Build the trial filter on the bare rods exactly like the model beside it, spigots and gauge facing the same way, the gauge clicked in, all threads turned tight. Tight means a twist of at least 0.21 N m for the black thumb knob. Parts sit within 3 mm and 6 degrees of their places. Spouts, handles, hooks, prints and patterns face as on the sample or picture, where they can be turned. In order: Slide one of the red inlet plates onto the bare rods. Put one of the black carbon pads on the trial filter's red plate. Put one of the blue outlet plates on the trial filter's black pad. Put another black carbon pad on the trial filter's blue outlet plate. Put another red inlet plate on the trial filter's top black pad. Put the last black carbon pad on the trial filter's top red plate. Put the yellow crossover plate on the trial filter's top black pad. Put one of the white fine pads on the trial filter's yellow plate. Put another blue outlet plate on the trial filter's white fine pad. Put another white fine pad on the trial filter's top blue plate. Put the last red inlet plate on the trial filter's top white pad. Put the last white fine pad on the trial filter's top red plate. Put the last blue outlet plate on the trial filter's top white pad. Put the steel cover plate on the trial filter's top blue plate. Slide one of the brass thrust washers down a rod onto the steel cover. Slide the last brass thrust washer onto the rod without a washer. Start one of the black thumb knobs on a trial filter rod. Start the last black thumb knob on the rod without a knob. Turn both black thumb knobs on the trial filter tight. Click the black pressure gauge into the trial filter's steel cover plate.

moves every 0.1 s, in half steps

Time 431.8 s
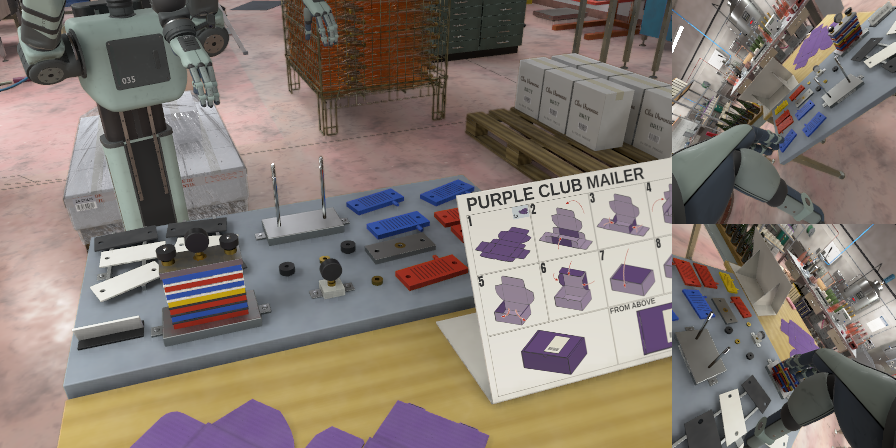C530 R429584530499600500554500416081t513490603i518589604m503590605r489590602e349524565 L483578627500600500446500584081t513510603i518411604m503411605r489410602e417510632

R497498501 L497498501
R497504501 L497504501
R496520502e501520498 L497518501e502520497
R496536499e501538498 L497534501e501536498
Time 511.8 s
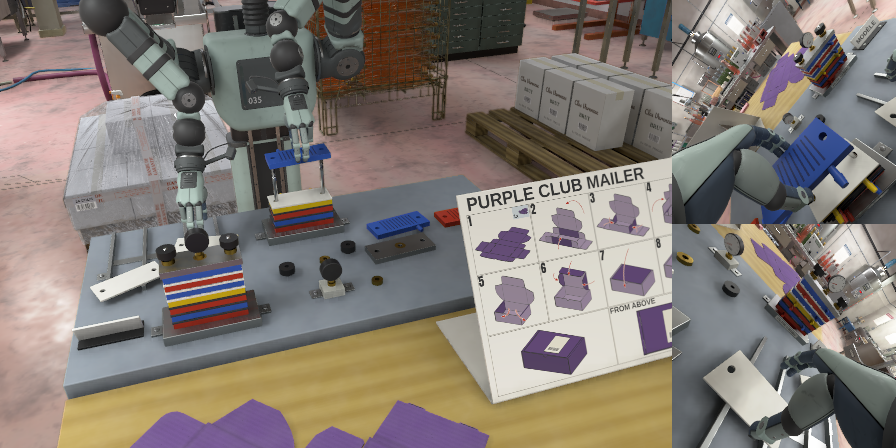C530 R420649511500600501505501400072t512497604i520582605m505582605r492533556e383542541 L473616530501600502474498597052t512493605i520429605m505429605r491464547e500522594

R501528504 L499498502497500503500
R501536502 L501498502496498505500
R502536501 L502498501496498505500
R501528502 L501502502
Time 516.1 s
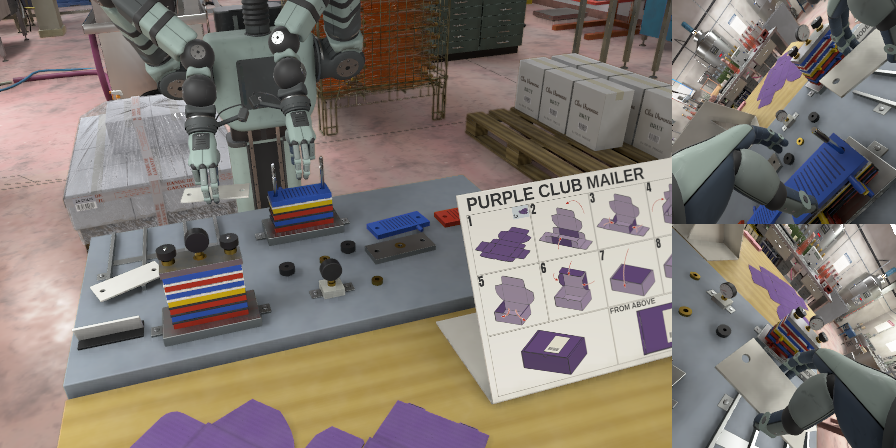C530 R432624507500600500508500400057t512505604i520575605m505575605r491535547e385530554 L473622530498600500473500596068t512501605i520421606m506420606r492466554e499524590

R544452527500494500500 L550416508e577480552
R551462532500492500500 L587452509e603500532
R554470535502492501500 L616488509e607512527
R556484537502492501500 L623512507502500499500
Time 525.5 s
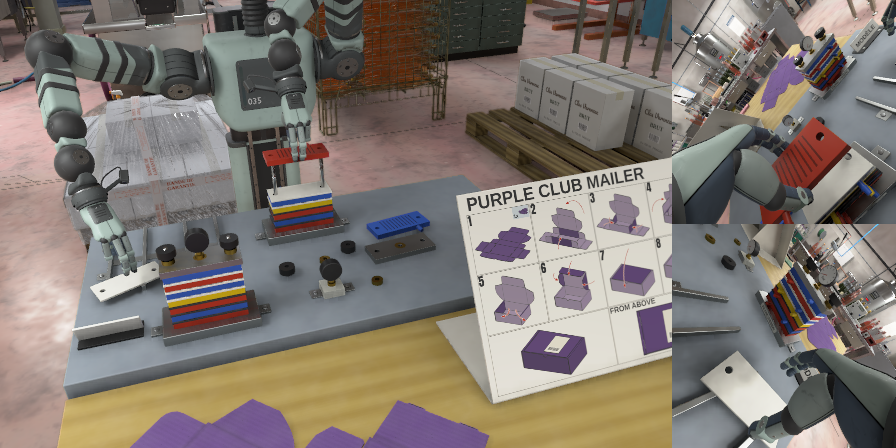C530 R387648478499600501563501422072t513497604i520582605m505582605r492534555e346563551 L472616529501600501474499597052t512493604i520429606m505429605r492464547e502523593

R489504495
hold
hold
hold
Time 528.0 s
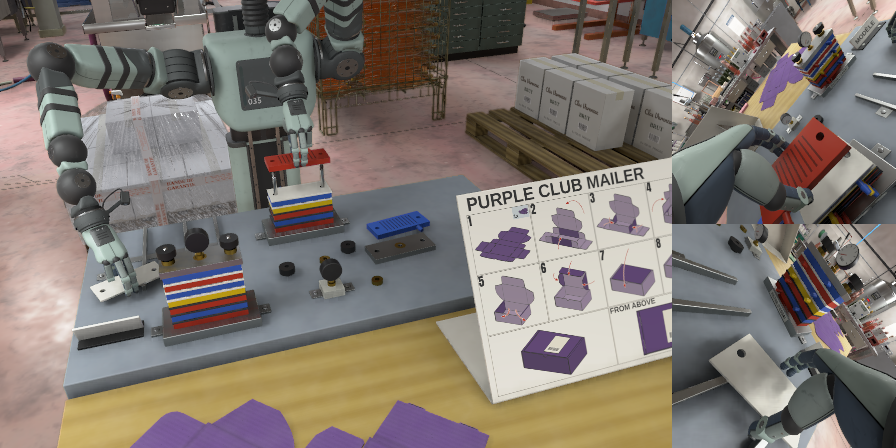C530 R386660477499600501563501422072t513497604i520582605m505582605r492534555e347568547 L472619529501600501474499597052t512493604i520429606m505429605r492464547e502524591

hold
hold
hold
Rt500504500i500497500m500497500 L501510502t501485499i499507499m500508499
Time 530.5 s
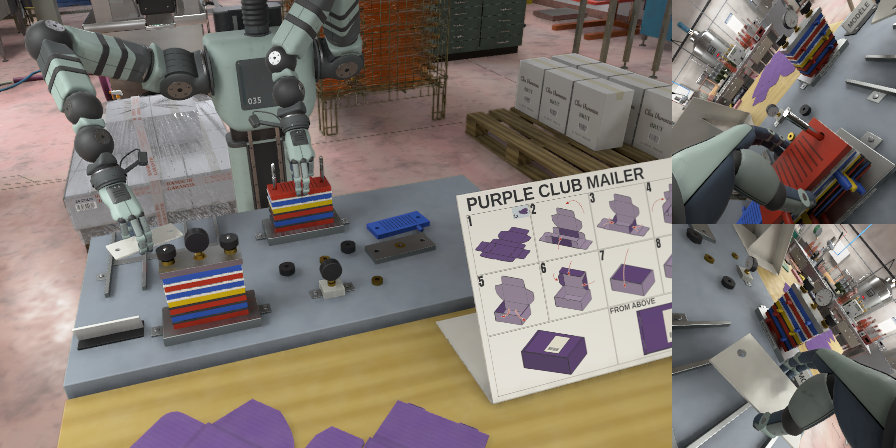C530 R399639485500600501559501419057t513505604i520575605m505575605r492535548e346558553 L472635530500600501474499597060t512498605i520425605m506425605r492464547e498532580

R577444550500510500500 L501490502i500494500m500494500r500501504
R575444549500510500500 L501472502t500502500r500502505
R575444549500512500500 L501452502r500501505
R577444550500512500500 L501426504r500501504
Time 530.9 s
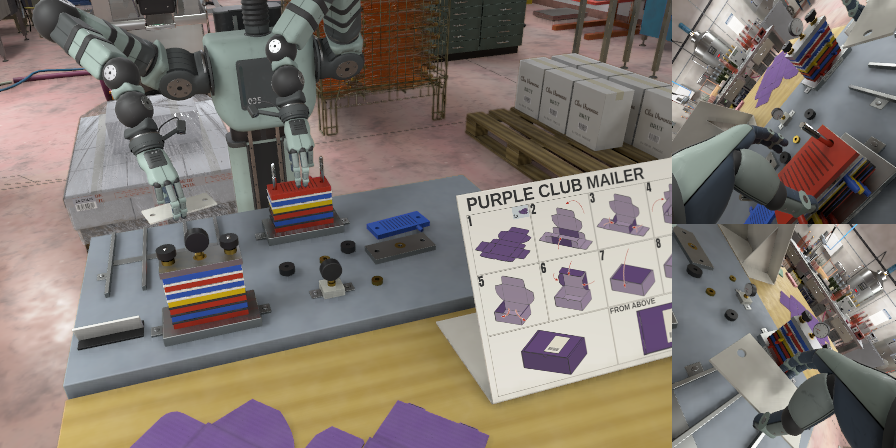C530 R415627495500600500551501414057t513505604i520575605m505575605r492536548e353547555 L472627529500600501474499597068t512501605i520421605m506420605r492466553e499529583

R577444550500510500500 L505410504500504500500r500500503
R579446550500510500500 L520416504500528500500
R581454551501512498500 L535434502500554500500
R587468552501512498500e576456503 L552464501501574502500
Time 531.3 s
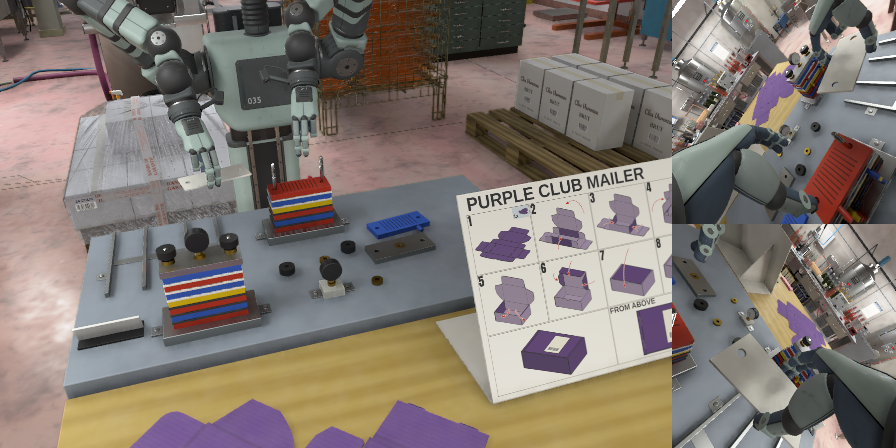C530 R433616506500600500544500410057t513505604i520575605m505575605r492536548e367534557 L477611529500600501502499600068t512501605i520420605m506420605r492466555e514523596

R589482553500512500500e587460501 L558490500499588502500
R589496553500512500500e601464503 L561502499498594499500e634560518
R588504555500514500500e608472507 L561500499498594499500e606564514
R586506556501514498500 L558500502498594499500e573554507
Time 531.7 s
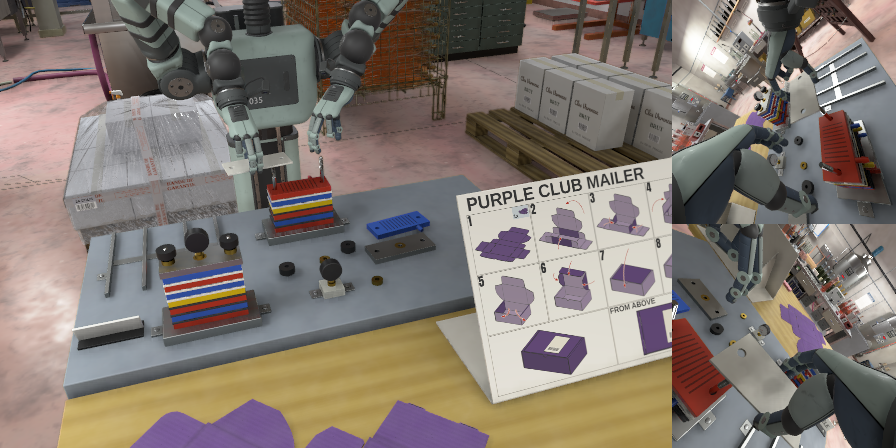C530 R453616517500600500535500406057t513505604i520575605m505575605r492536548e389526559 L490611529499600501566500575068t512501605i520420605m506420605r492466555e542534601

R580506555501512498500 L556500502498594499500e542542491
R570504545500510500500 L556498502498594499500
R558504538500510500500 L556500502498594499500
R538502526 L554504501498594499500
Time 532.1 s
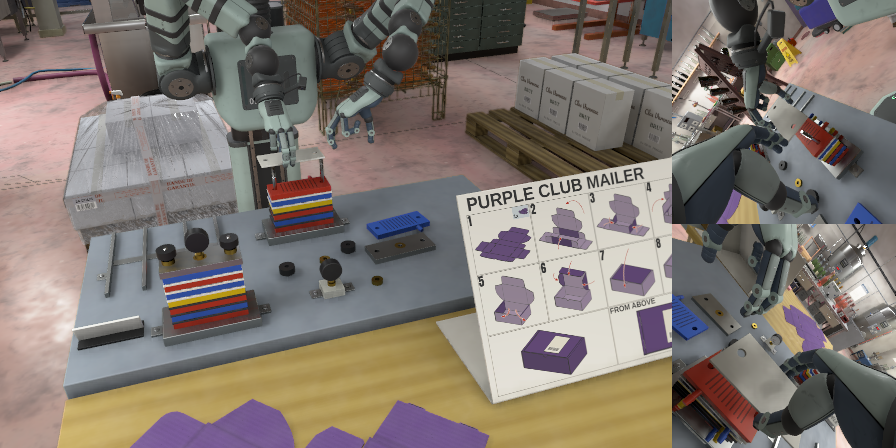C530 R468617527500600500528500404057t513505604i520575605m505575605r492536548e409524563 L503611529499600500599501514068t512501605i520420605m506420605r492466555e547541597

R522502517501504498500 L552512501498592499500
R508500509 L548536499499590498500
L546562501501584498500
R498498501 L543580502500574500500
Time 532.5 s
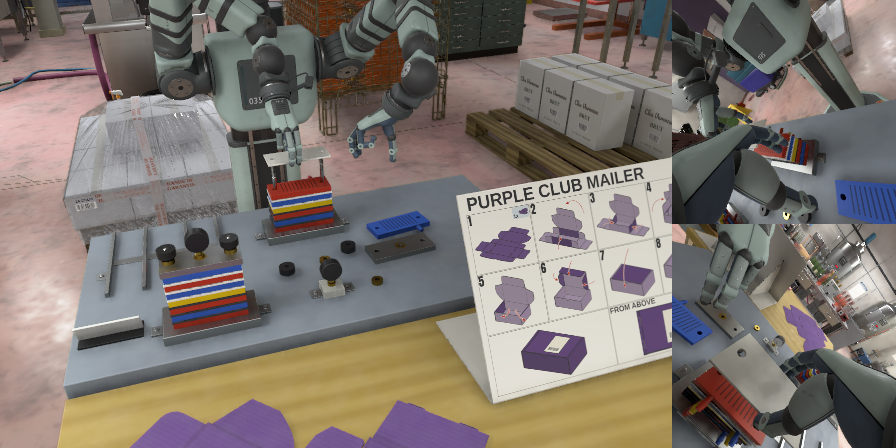C530 R470617528501600500527500404057t513505604i520575605m505575605r492536548e412524565 L515621528499600501586501450068t512501605i520420605m506420605r492466555e538544582

L539588501498564499500
L535590502499560498500
L531588501499558498500
L527574502498548499500
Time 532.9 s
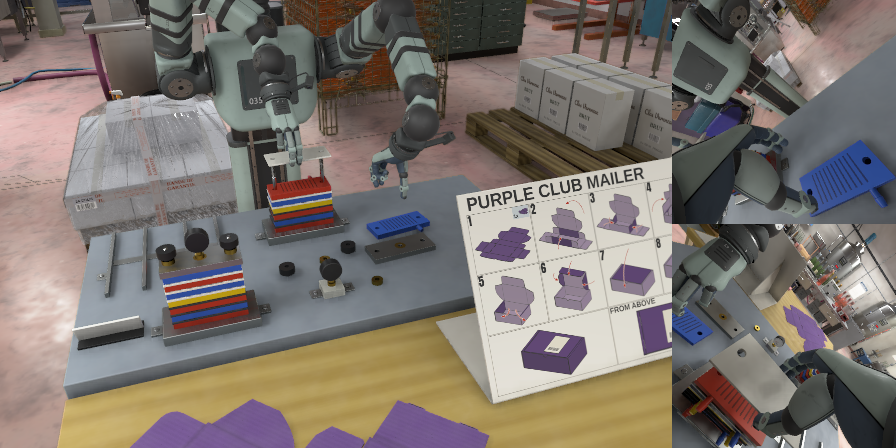C530 R470617528501600500527500404057t513505604i520575605m505575605r492536548e413524565 L523641528499600501556501417068t512501605i520420605m506420605r492466555e528554568

L522562502500540500500
L516542501498528499500
L508526500498518499500
L504512501
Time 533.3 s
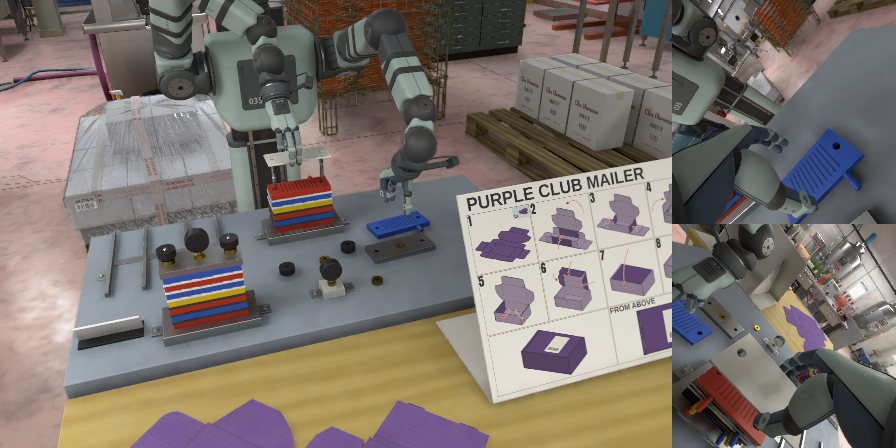C530 R470617528501600500527500404057t513505604i520575605m505575605r492536548e412524565 L526650528498600500539501408068t512501605i520420605m506420605r492466555e522561563

Rt501509500 L499502502501502498500
hold
hold
hold
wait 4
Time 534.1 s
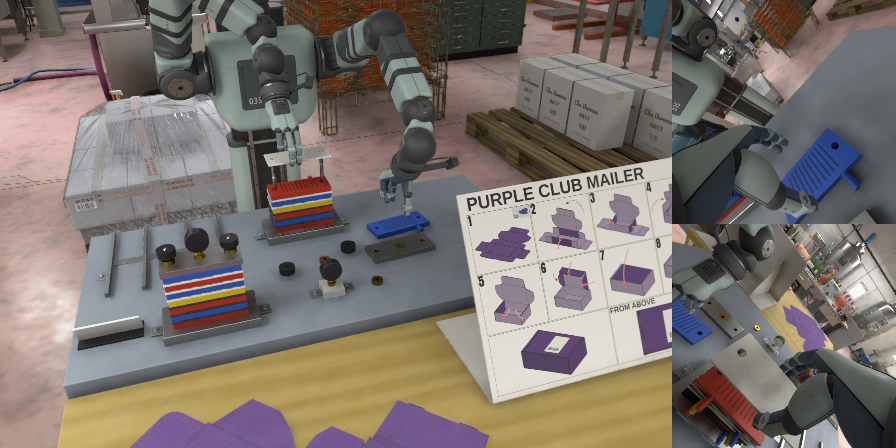C530 R470617528501600500527500404057t513505604i520575605m505575605r492536548e412524565 L526650528499600501539501408068t512501605i520420605m506420605r492466555e522562562

R496500501
L498500501
hold
R498498501 L497498503
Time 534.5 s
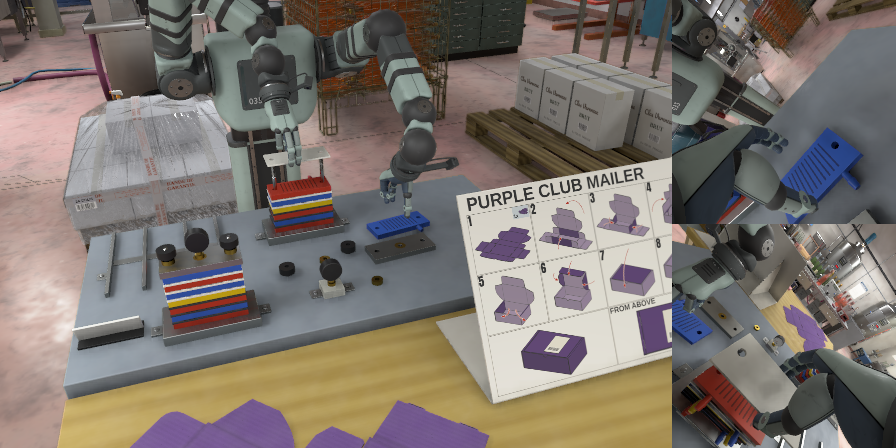C530 R470617528501600500527500404057t513505604i520575605m505575605r492536548e412524564 L526650528499600501539501408068t512501605i520420605m506420605r492466555e522562562

hold
L498500501
R498502501 L498514501
R500504500 L499528502
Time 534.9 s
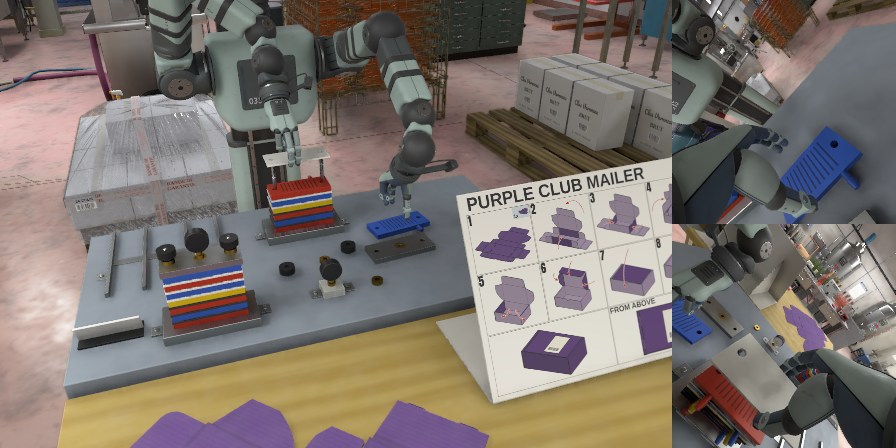C530 R470618528501600500527500404057t513505604i520575605m505575605r492536548e412524564 L526652528499600501539501408068t512501605i520420605m506420605r492466555e522563562

R500506500 L499534502
R499508502 L498536501498500499500
R497508503 L498528501
R498506501 L497518503
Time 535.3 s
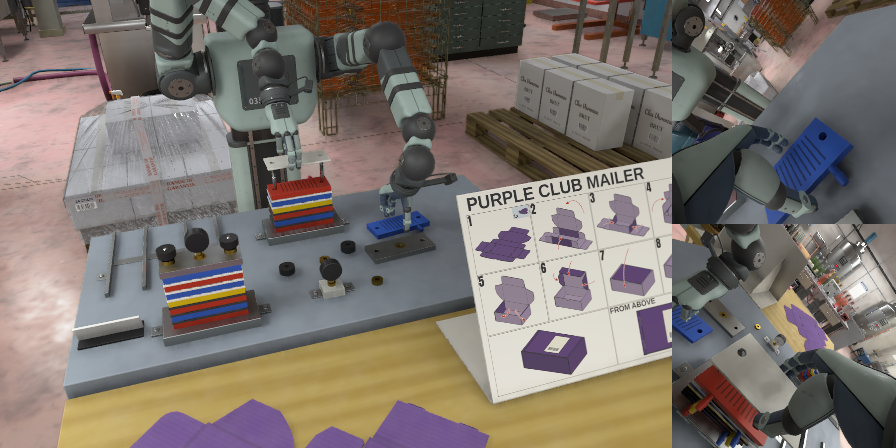C530 R470619528501600500527500404057t513505604i520575605m505575605r492536548e413525564 L526659528499600500539500408068t512501605i520420605m506420605r492466555e522567560

R498506501 L497510503
R499506502
R499504502 L499500502
hold
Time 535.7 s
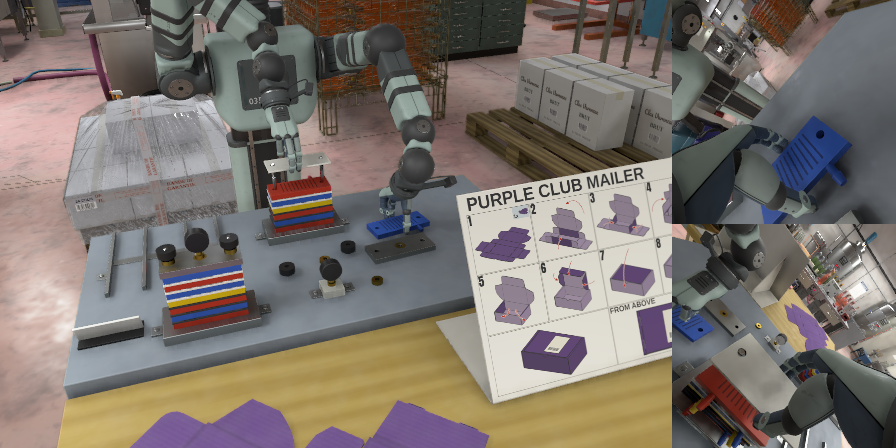C530 R470621527501600500527500404057t513505604i520575605m505575605r492536548e414525563 L526661528499600500539500408068t512501605i520420605m506420605r492466555e522568560

hold
hold
R497510503t500514499i500493500m500493499 Lt500498500i500503500m500503500
R497520503t501519499i500491500m500491499 Lt500496500i500505500m500505500
R498524501502500501500
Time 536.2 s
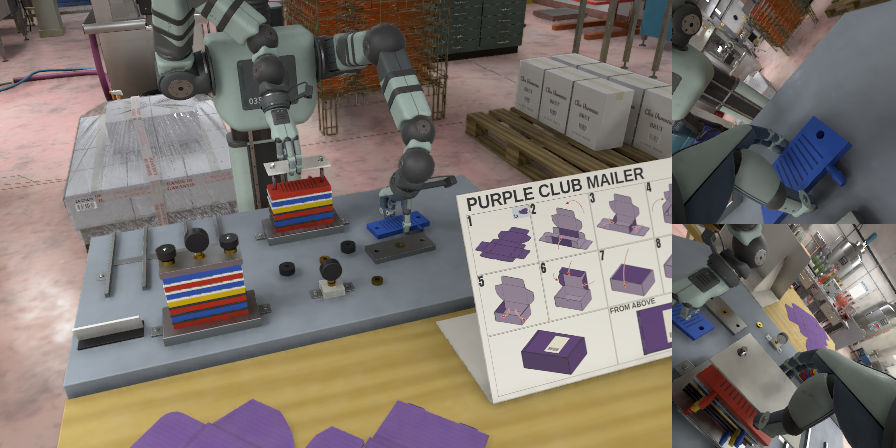C530 R470623528501600500527500404057t513505604i520574605m505575605r492536548e415526562 L526661528499600500539500408063t512499605i520423605m506423605r492466555e522568560

R498526501t501519498i499490500m500490499 Lt500496500i500505500m500505500
R499528502r500500499 Lt500496500i500505500m500505500
R499532502 Li500505500m500505500
R498532501 Lt501500500i500501500m500505500
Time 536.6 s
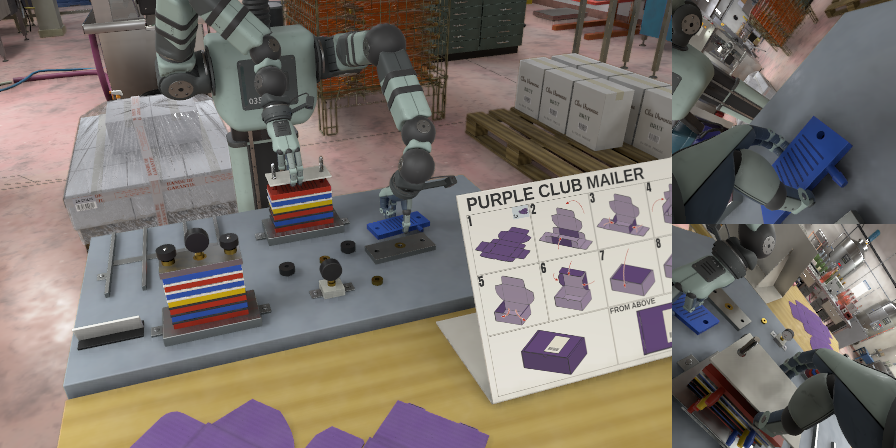C530 R470629528500600501527501404056t513506604i520574605m505574605r492536547e419529559 L526661528499600500539500408055t512496605i520428605m506428606r492466555e522568560

R498528501 Lt500496500i499502500m500502499
R498518501 Lt501489500i499504500m500504499r500500498
R498508501 Lt501481499i499508500m499506499
Lm499507499r500500497
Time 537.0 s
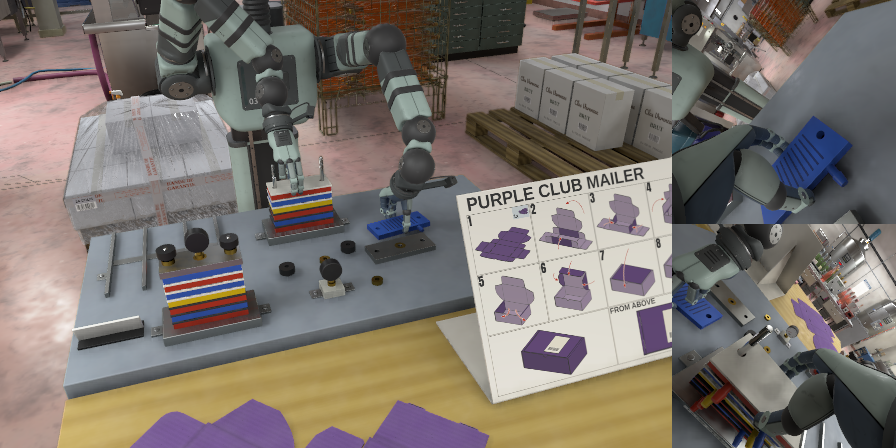C530 R470634528500600501527501404056t513506604i520574605m505574605r492536547e422531558 L526661528499600500539500408053t513494605i520429605m506429605r492466554e522568560

Lt500482498i500510499m500509498
Lr500500498
Lr500500498
Rt500514499i500492500m499493499 L498494501r500500498
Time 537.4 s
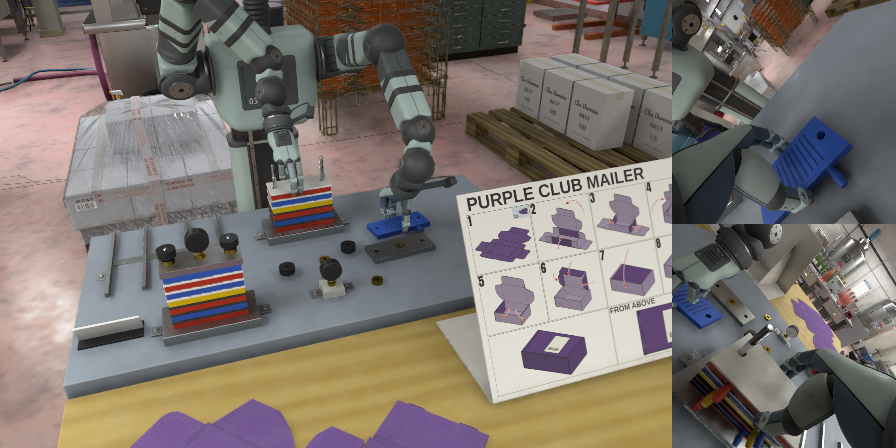C530 R470634528500600501527501404056t513506604i520574605m505574605r492536547e422531558 L526661528499600500539500408052t512494604i520430605m506429605r492466551e522568560

Rt500505500i500497500m500498500 L498476501
Rt500499500i500501500m500501500 L497454503m499508499r500500498
L493436504500492500500
Ri500501500m500501500 L487422502500480500500
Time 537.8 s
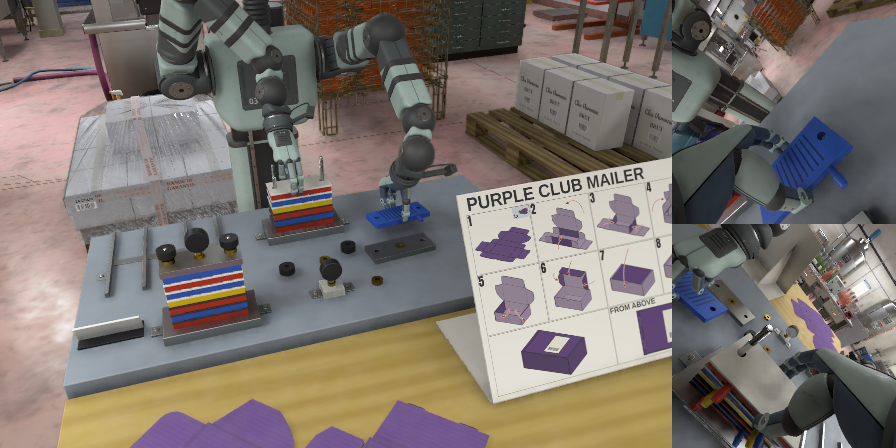C530 R470634528500600501527501404060t513503604i520575605m505576605r492536547e422531558 L525652528499600500541500409052t512494604i520430605m505429605r492466549e522562562

Rt500499500i500501500m500501500 L476412503502460501500t502482499r500499499
R499496502t500498500i500503500m500503500 L463406504502444501500
R499494502t500494500i500505500m500505500r500499502 L459404505501436498500
R499490504t500495500i500504500r500499504 L457404504501434498500r500499499
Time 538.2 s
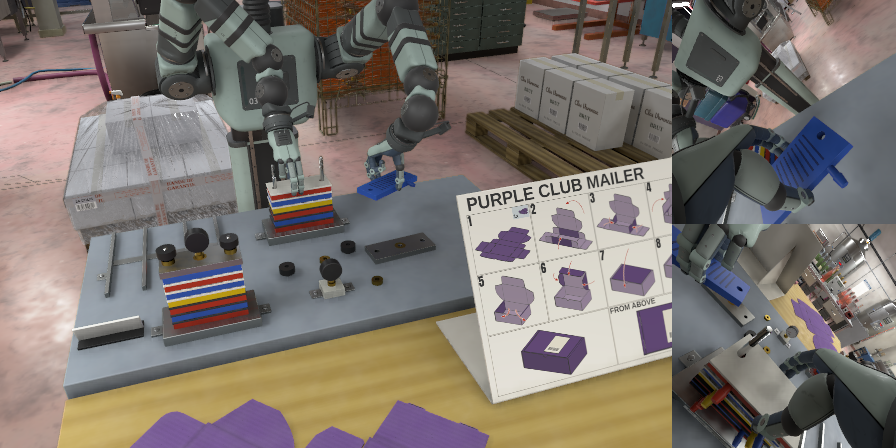C530 R470634528500600501527501404065t513501604i520579605m505579605r492536547e421531558 L519632528500600500572500431052t512494605i520430605m505429605r492465548e530549573

R497472503t500497500i500501500m500501500r500500505 L453406503502430501500
R498452501r500499505 L453418503502426501500
R498426501t500501500r500499504 L451442502501422498500
R499410498500494500500r500499503 L449466502501420498500
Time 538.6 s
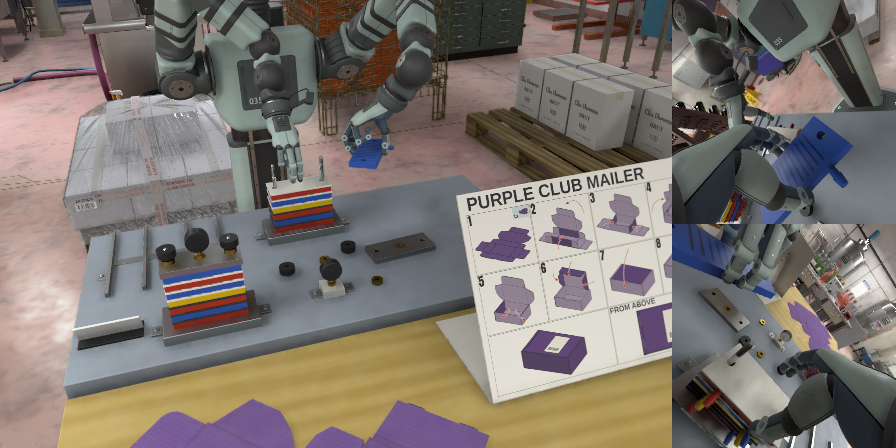C530 R470623528500600501527501404069t513498604i520580605m505580605r492534553e416526562 L509615528501600501598499480052t512494605i520430605m505429605r492464547e540541588

R508420479498472499500r500500502 L447486503500418500500
R518444459500446500500 L446498501500418500500
R525472445500432500500 L448502499500420500500
R526492439500424500500 L449504497498420499500
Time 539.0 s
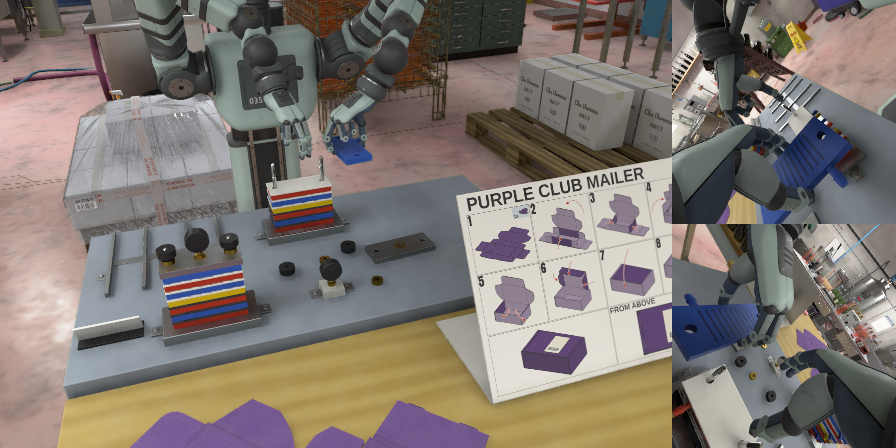C530 R474611520500600501558501419068t513499604i520580605m505580605r492534555e402526558 L498614529501600502591498541052t512494605i520430605m505429605r492464547e544537598

R526498439500422500500 L448502499498420499500
R528498439499422498500 L447500503498418499500
R528498441499422498500 L447500503498418499500
R526502441498422499500 L448500501498418499500
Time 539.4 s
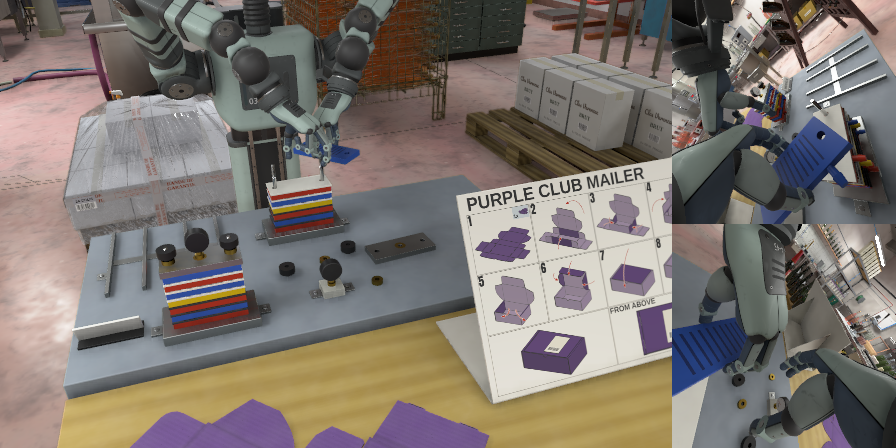C530 R480611506500600501594500465068t513499604i520580605m505580605r492534555e398536545 L487615529501600501550498586052t512494605i520430605m505429605r492464547e535530599

R525528445498428499500 L448500501500420500500
R522558454498440499500 L449500502500422500500
R512582472498462499500 L456500502498432501500
R505594489498484499500 L463500504498444501500
